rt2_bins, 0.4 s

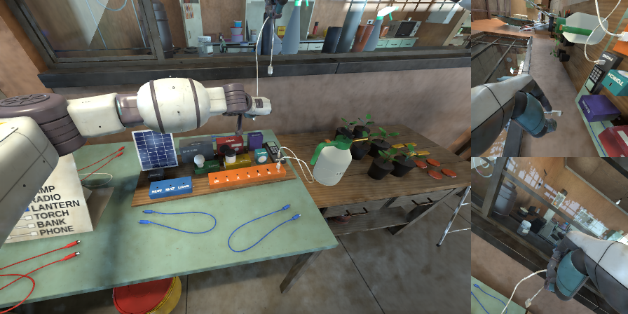R 966 -6 550, 28 9 -96, 90 33 30, 0, tips 24 49 134, 28 65 136, 9 56 79. L 933 26 219, 75 23 -62, -37 92 -12, 9, tips 21 -37 153, 23 -79 155, 9 -54 93. Base. Camera 232 12 575, 75 10 -66, 14 -99 0

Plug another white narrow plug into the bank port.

0 128 128 128 128 128 128 254 128 128 128 128 128 128 128 128 128 128 126 128 128 128 128 255 128 124 128 128 131 128 128 128 128 128 128 128
